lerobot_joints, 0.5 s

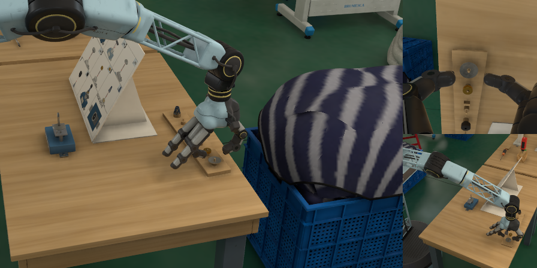R joints 21 75 33 54 -37 60 -168, 943 -110 45, 0 1 -100, -100 4 0, 46, tips 0 -36 158, 30 125 157, 0 34 160, -30 125 157. Torso joints 562. Camera 251 -1349 952, 40 76 -51, 90 -43 6
{"j1.pos": 21.2, "j2.pos": 74.5, "j3.pos": 33.5, "j4.pos": 54.0, "j5.pos": -37.3, "j6.pos": 60.2, "j7.pos": -168.2, "grip.pos": 30, "thumb_x.pos": 0.0, "thumb_y.pos": -36.0, "thumb_z.pos": 157.5, "index_x.pos": 30.3, "index_y.pos": 124.7, "index_z.pos": 157.0, "middle_x.pos": 0.0, "middle_y.pos": 33.6, "middle_z.pos": 160.0, "ring_x.pos": -30.3, "ring_y.pos": 124.6, "ring_z.pos": 156.7, "t1.pos": 562.1}

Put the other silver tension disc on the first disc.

{"j1.pos": 21.0, "j2.pos": 75.9, "j3.pos": 33.1, "j4.pos": 53.5, "j5.pos": -37.6, "j6.pos": 59.1, "j7.pos": -168.2, "grip.pos": 30, "thumb_x.pos": 0.0, "thumb_y.pos": -36.7, "thumb_z.pos": 158.2, "index_x.pos": 30.3, "index_y.pos": 124.6, "index_z.pos": 157.1, "middle_x.pos": 0.0, "middle_y.pos": 31.6, "middle_z.pos": 160.0, "ring_x.pos": -30.3, "ring_y.pos": 124.2, "ring_z.pos": 157.1, "t1.pos": 562.2}
